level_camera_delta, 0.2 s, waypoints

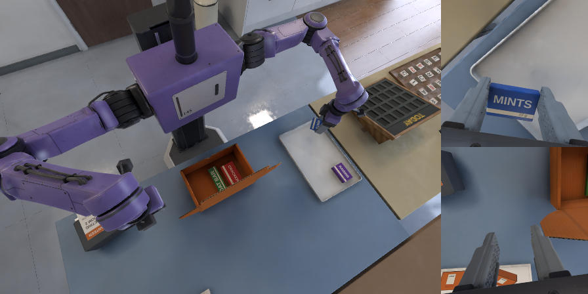R -159 547 41, -3 100 -1, 85 3 53, 40. L 467 760 420, 0 100 0, -39 0 -92, 59. Base. Camera 835, 3 93 38, 100 -4 0

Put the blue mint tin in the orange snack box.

R500500500 L475468486500486500491 B500500500
